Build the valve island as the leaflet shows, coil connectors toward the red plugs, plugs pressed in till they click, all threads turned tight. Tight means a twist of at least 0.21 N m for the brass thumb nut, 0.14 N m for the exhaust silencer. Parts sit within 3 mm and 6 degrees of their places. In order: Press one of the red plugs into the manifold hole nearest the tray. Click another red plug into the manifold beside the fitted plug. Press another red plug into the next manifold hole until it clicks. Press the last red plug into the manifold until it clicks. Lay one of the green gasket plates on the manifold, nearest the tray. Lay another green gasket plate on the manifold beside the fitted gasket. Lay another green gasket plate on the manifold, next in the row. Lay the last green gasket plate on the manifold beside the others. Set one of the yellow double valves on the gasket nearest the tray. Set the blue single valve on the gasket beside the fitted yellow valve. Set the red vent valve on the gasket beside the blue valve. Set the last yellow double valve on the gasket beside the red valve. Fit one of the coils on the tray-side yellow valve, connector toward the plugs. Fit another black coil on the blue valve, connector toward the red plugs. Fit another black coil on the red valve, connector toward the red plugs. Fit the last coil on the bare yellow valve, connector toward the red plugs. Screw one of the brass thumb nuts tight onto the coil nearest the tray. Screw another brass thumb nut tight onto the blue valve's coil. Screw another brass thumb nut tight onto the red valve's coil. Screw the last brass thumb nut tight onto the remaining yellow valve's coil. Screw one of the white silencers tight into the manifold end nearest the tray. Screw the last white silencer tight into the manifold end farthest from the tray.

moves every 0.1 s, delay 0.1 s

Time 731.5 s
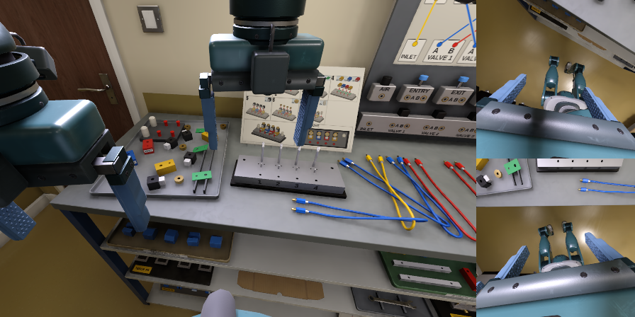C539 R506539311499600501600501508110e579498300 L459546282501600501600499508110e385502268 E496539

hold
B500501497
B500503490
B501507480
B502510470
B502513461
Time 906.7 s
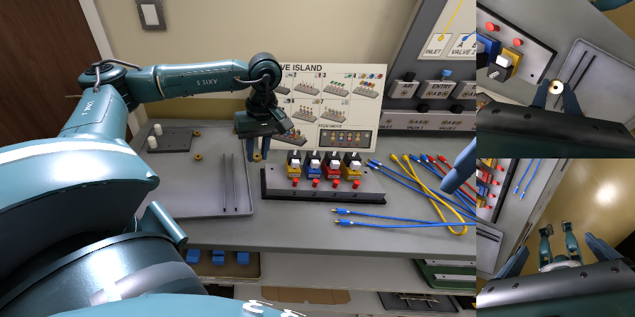C540 R566539277500600501570501428110e604497214 L515582354501600500406501466027e437537348 E546540

L546482515501452500500
L544484514501455500500
L536491512501463499500e537492502
L527498509501472499500e527493500
L515507505501483499500
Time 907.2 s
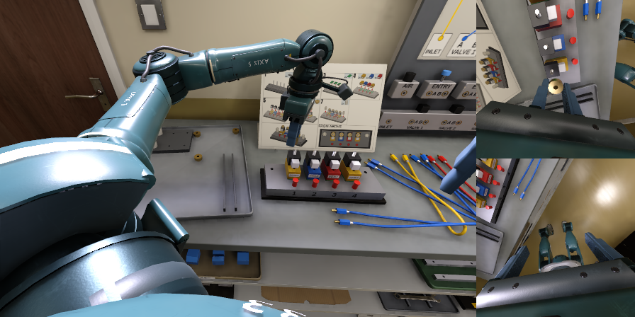C540 R566539277500600501570501428110e604497214 L537575362501600500458500409027e462533352 E546540

L505512502
L500510501500499500500
hold
hold
hold
L500505499
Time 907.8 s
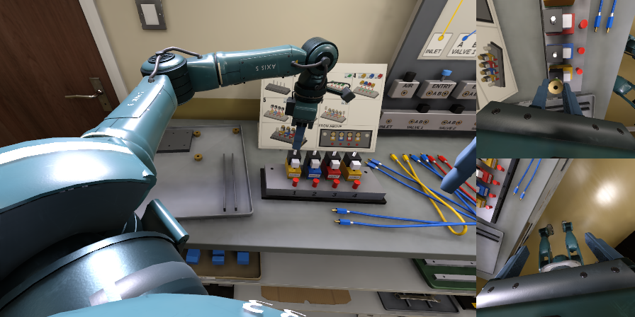C540 R566539277500600501570501428110e604497214 L540578363501600501468501405027e465533352 E546540

L499510499
L499512499
L500511500
L500507500
L500502500500500499500
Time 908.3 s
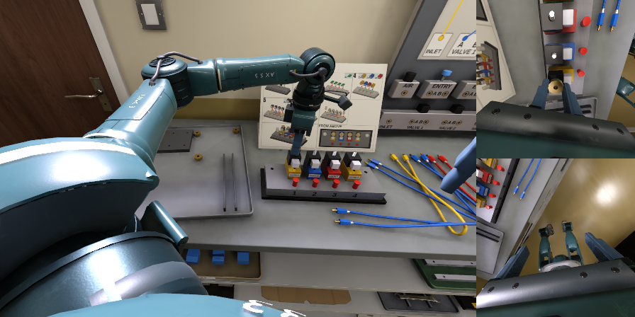C540 R566539277500600501570501428110e604497214 L540583362501600501468501405027e465535352 E546540

hold
hold
L501502500500524500500
L501502500500548500500
L501502500500558500500
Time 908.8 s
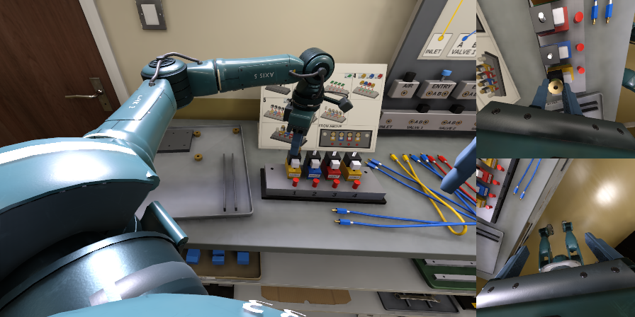C540 R566539277500600501570501428110e605497214 L540583363501600501446501416027e465535352 E546540

L501502500500558500500
L501502500500558500500
L501502500500558500500
L501502499500559500500e501499500
L501502499500559500500
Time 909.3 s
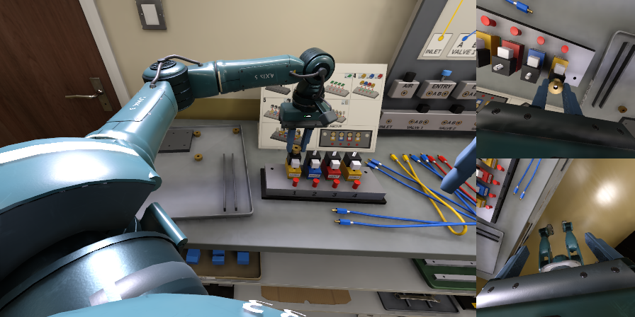C540 R566539277500600501570501428110e605497214 L540583363501600501400501507027e465536352 E546540

L501502499500559500500
L501502499500558500500
L501502499500558500500
L501502499500559500500
L500502499500559500500
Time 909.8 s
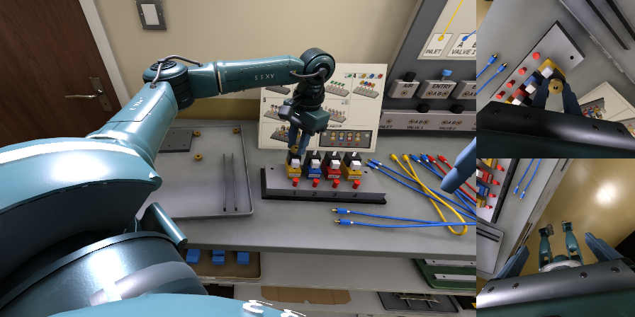C540 R566539277500600501570501428110e604497214 L540583362501600501460500592027e465537352 E546540

L500502499500559500500e500498500
L500502499500558500500
L500502499500558500500
L500502499500559500500
L500502499500559500500
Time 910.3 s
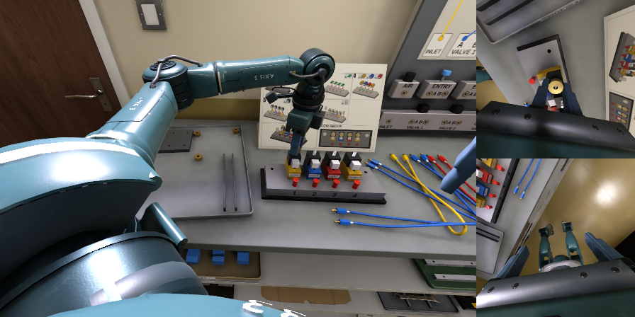C540 R566539277500600501570501428110e604497214 L540583362501600501562499578027e465537352 E546540

L500502500500558500500
L500502500500559500500
L500502500500558500500
L500502500500558500500e501498500
L500502500500559500500
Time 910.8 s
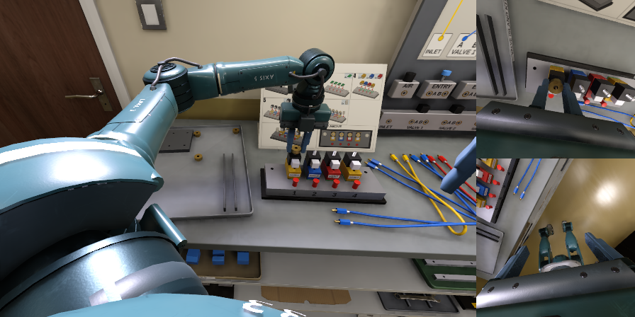C540 R566539277500600501570501428110e604497214 L540583362501600501598499482027e465538352 E546540

L500503500500559500500
L500503500500559500500
L500503500500555500500
L501502500500534500500
L501502500500512500500
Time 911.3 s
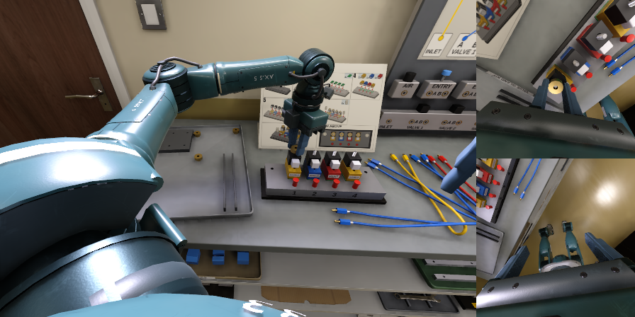C540 R566539277500600501570501428110e604497214 L540583362501600501536500407027e465537353 E546540

hold
hold
L501503500500501500510
L501503500500501500506
L500501500
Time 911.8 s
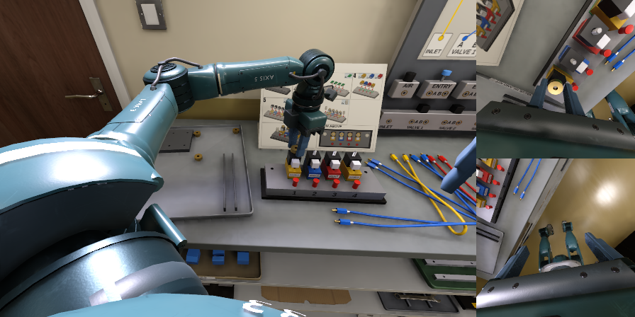C540 R566539277500600501570501428110e604497214 L540584362501600501531500405036e465538352 E546540

hold
L500499500500487500500
L501500500500464500500
L501500500500449500500e501498500
L500500500500445500500
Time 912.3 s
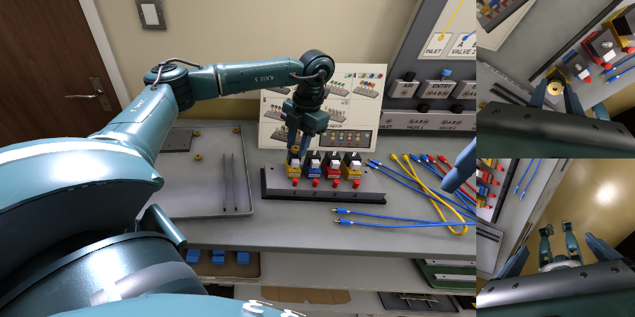C540 R566539277500600501570501428110e604497214 L540584362501600501562500421033e465538352 E546540

L500500500500444500500
L500500500500443500500
L500500500500443500500
L500500500500443500500e500498500
L500500500500443500500
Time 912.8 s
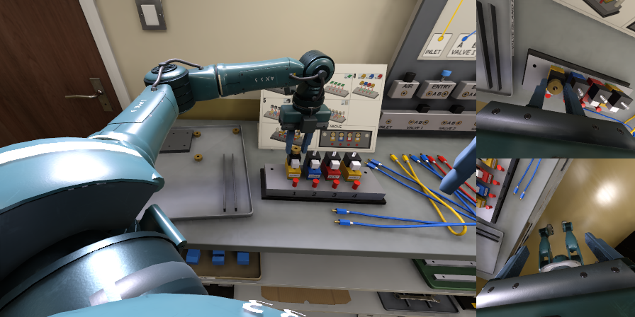C540 R566539277500600501570501428110e604497214 L540584362501600500599499515033e465538352 E546540

L500500500500444500500
L499501500500444500500
L500500500500444500500e500498500
L500500500500444500500
L500500500500443500500
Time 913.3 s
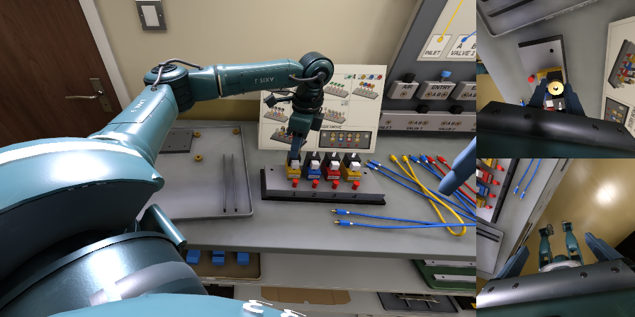C540 R566540277500600501570501428110e605498214 L540585362501600500545499590033e465538352 E546540

L500500500500443500500
L500500500500444500500e501498500
L500500500500444500500
L500499500500443500500
L500500500500443500500
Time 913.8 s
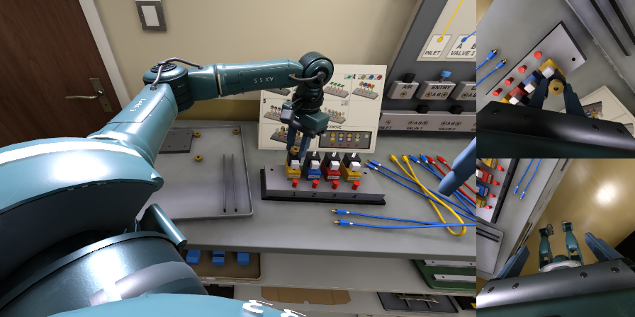C540 R566540277500600501570501428110e605498214 L540585362502600500435501576033e465538352 E546540

L500501500500444500500e501498500
L500500500500444500500
L500499500500443500500
L500500500500443500500
L500501500500444501500
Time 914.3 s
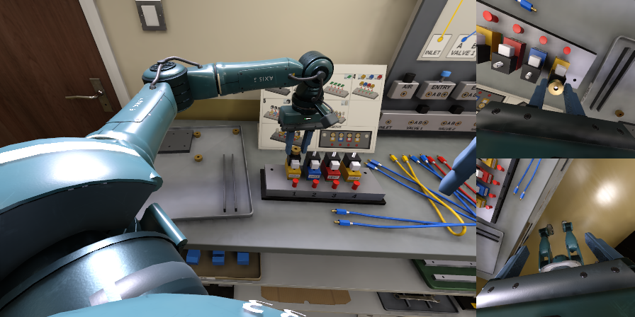C540 R566539277500600501570501428110e605497214 L540584362502600501402502480033e465537352 E546540

L500500500499457500500e502498500
L500500500500479500500
L500500500500494500486
hold
L500500500
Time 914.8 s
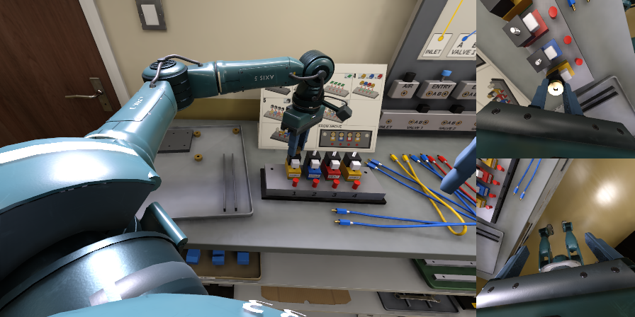C540 R566539277500600501570501428110e604497214 L540584362501600500424501434026e465536352 E546540

hold
L500500500500513500500
L500500500500536500500
L500500500500551500490
L500500500500556500500
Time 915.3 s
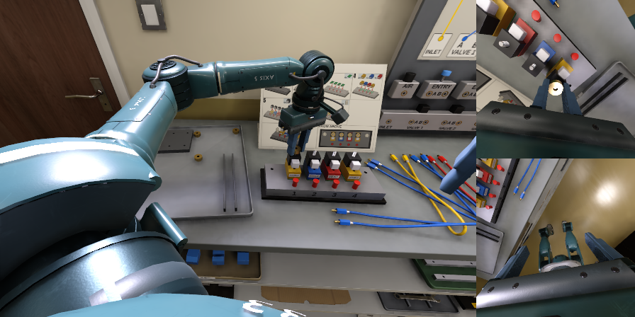C540 R566539277500600501570501428110e604497214 L540584362501600500406501465025e465536352 E546540

L500500500500556500500
L501500500500556500500e501499500
L501500500500557500500
L501500500500557500500
L501500500500557500500
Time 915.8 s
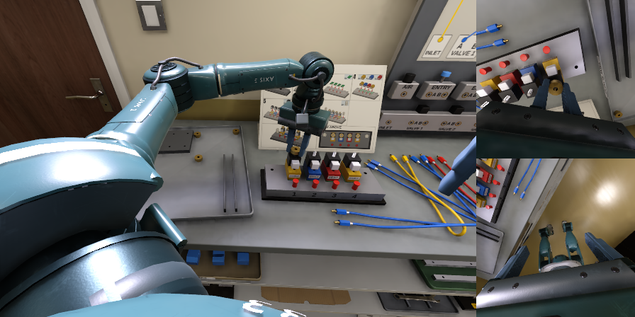C540 R566540277500600501570501428110e605497214 L540585362501600501423500564025e465537352 E546540

L501500500500557500500
L501500500500557499500
L501500500500557500500e501499500
L501500500500557500500
L501500500500556499500
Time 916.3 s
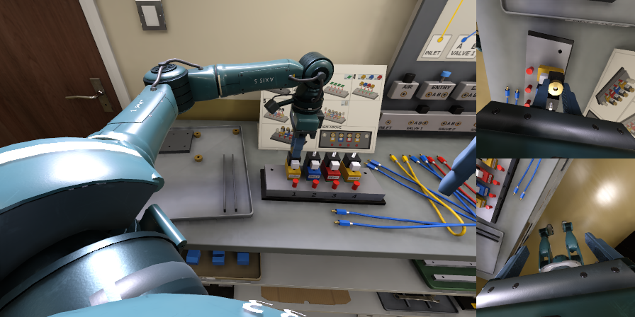C540 R566540277500600501570501428110e605498214 L540585362501600501519499598025e465538352 E546540

L501500499500557500500
L501500499500557500500
L501500499499557500500
L501500499499556500500
Re499500500 L501500499500557500500e500498500
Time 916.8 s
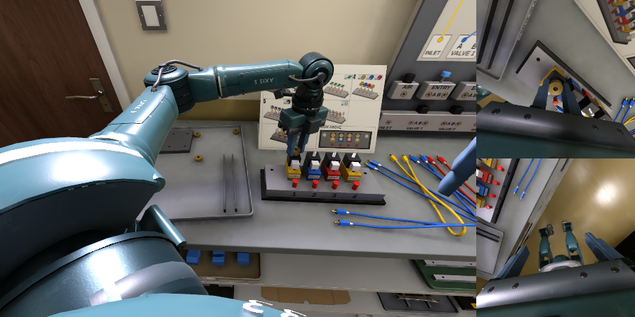C540 R566540277500600501570501428110e605498214 L540585363501600501595499531025e465539352 E546540

L501500499500557500500
L501500499499557500500
L500500499500557500500
L500500499500556500500
L500500499500556500500
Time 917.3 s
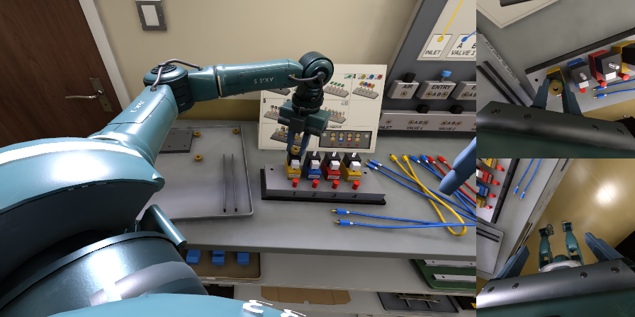C540 R566539277500600501570501428110e604497214 L540585362502600501573499432025e465538352 E546540

L500500499500544500500
L500500499500522500500
hold
hold
L500500499500500500510
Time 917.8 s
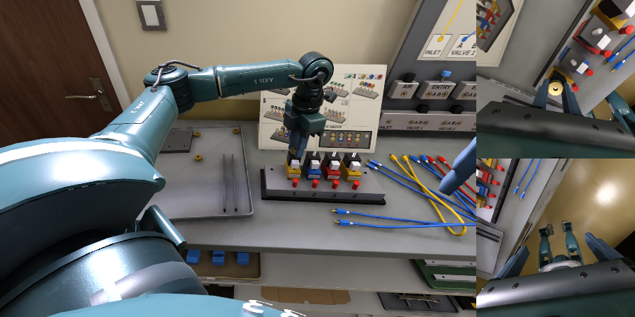C540 R566539277500600501570501428110e604497214 L540585362502600501531500405025e465539352 E546540

L500500499500500500508
hold
hold
L500500501500496500500
L500500501500476500500
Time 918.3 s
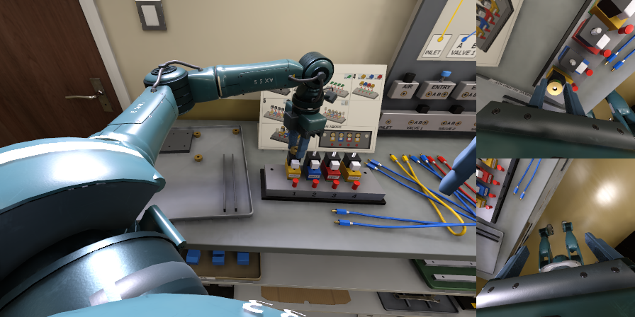C540 R566539277500600501570501428110e604497214 L540585362502600501531500405033e465539352 E546540

Re499500500 L500500500500455500500e500496500
L500500500499446500500
L500500500499444500500
L500500500500444500500
L500500500500443500500
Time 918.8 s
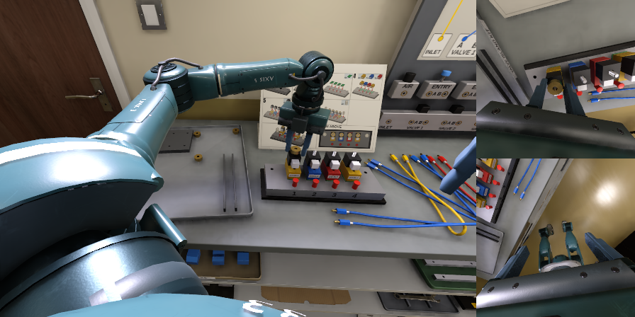C540 R566539277500600501570501428110e604497214 L540585362501600500593499462033e465538352 E546540

L500500500500444500500
L499500500500444500500
Re499500500 L500500500500444500500e500496500
L500500500500444500500
L500499500500444500500
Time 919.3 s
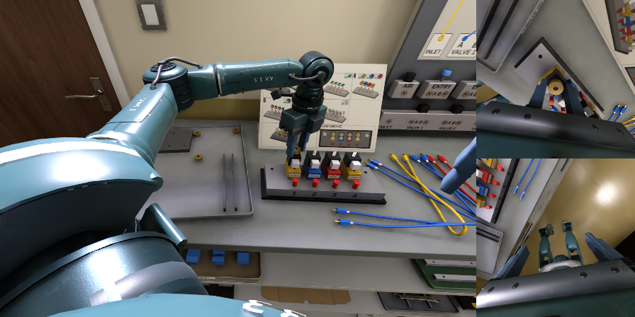C540 R566539277500600501570501428110e604497214 L540584362501600501578498562033e465537352 E546540

L500500500500444500500
L500500500500444500500
L500500500500443500500
L500500500500443500500
L500501500500444500500e501498500
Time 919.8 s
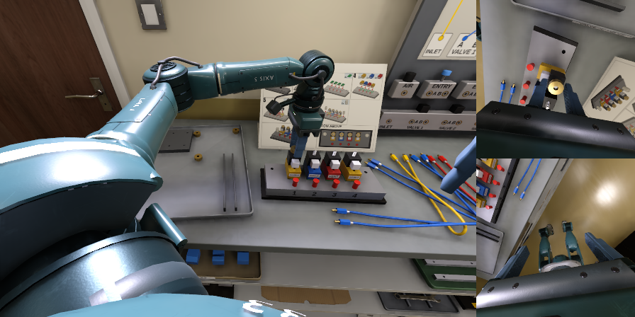C540 R566539277500600501570501428110e604497213 L540584362501600501484500599033e465537352 E546540

L500501500500444500500
L500500500500444500500
L500499500500444500500
L500500500500444500500
L500500500500444500500e501498500
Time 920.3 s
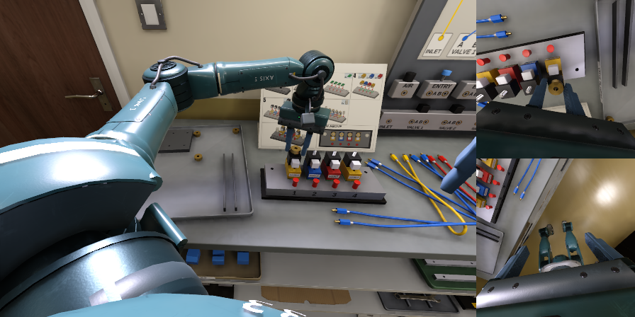C540 R566539277500600501570501428110e604497213 L540584362501600501406501535033e465537352 E546540

L500500500500444500500
L500499500500443500500
L500500500500443500500
L500500500500444500500e501498500
L500500500500448500500
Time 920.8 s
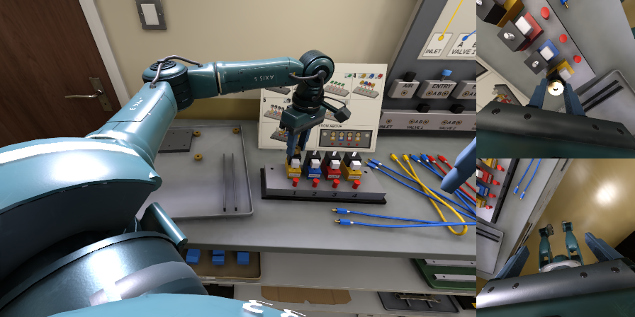C540 R566539277500600501570501428110e604497213 L540584362501600501424501435033e465537352 E546540

L500500500500467500500
L500500500500488500485
L500500500
hold
hold
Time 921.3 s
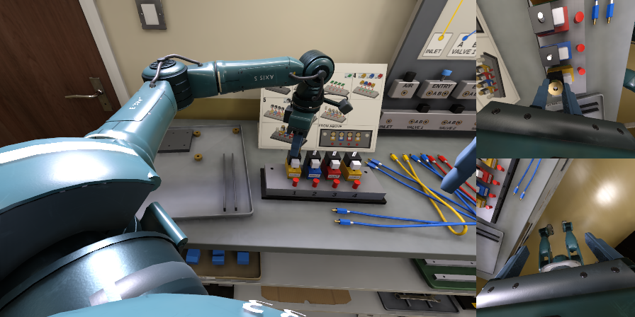C540 R566539277500600501570501428110e604497213 L540584362501600501455501411026e465536352 E546540

L500500500500505500500
L500500500500524500500
L500500500500544500490
L500500500500554500500
L500500500500556500500e501498500
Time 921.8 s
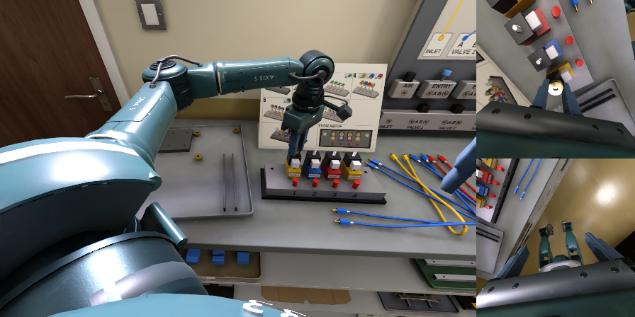C540 R566539277500600501570501428110e604497213 L540584362501600501421502439025e465536352 E546540

L500500500500556500500
L500500500500556500500
L501500500500557500500
L501500500500557500500
L501500500500556500500
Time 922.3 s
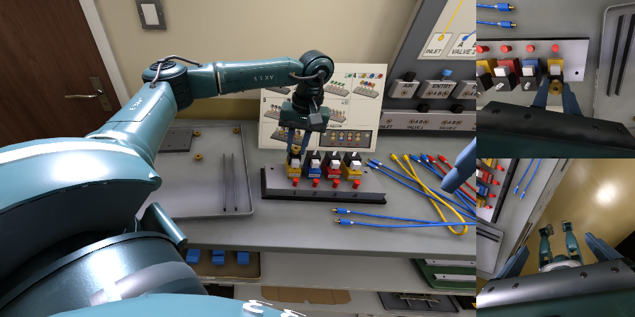C540 R566539277500600501570501428110e604497214 L540584362501600501408501539025e465537352 E546540

L501500500500556500500
L501500500500557500500e501499500
L501500500500556500500
L501500500500556500500
L501500500500557500500
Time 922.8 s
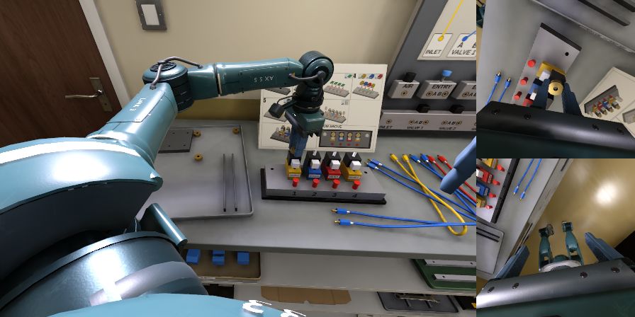C540 R566539277500600501570501428110e604497213 L540584362501600500488500599025e465537352 E546540

L501500500500557500500
Re500501500 L501500500500556500500e500498500
L501500499500556500500
L501501499500556500500
L501501499500556500500
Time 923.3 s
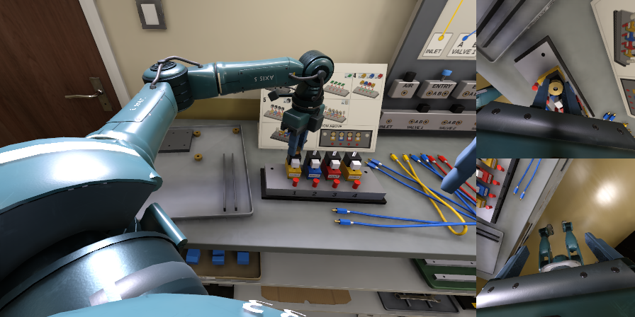C540 R566539277500600501570501428110e604497213 L540584362501600501581499559025e465537352 E546540

L501501499500557500500
L501501499500557500500
L501501499500557500500
L501501499500556500500
L500501499500556500500e500499500
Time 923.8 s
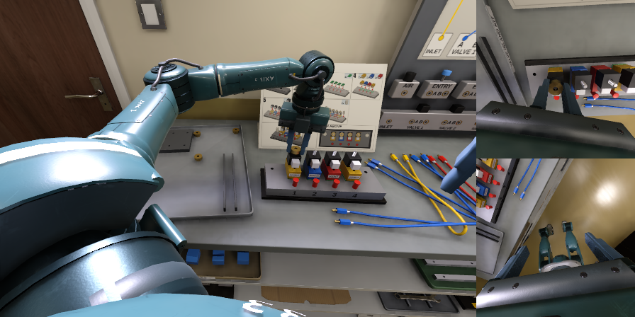C540 R566539277500600501570501428110e604497213 L540584362501600501591499458025e465538352 E546540

L500501499500557500500
L500501499500553500500
L500501499500533500500
hold
L500500499500502500500
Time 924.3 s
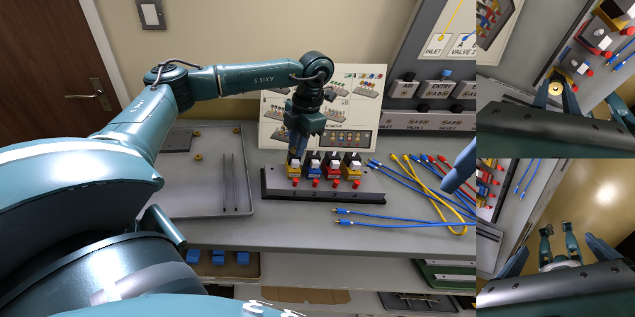C540 R566539277500600501570501428110e604497214 L540584362501600501531500405025e465538352 E546540

hold
hold
L500500500500499500510
L500500500500499500508
hold
